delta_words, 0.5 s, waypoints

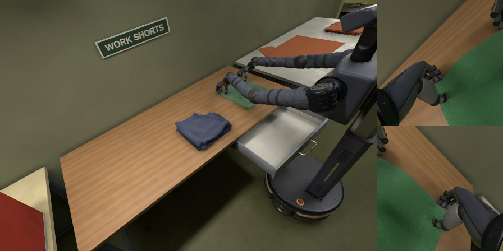R 342 867 1395, 0 100 0, -70 0 72, 41, tips 13 17 124, 21 74 126, 4 73 126, -13 73 122, -28 75 109. L 160 868 1251, 0 100 0, 53 0 -85, 41, tips 14 -17 124, 21 -73 125, 4 -73 126, -12 -72 122, -27 -77 109. Base. Camera 1013, -11 69 71, 99 16 0

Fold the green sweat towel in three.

R right 4 down 7 near 3 tipaway 0 close 21t501509500i500487500m500488500r500489500l500490500 L right 3 down 7 near 4 tipaway 0 close 18t501493500i500510500m500512500r500512499l499509500 B500500500
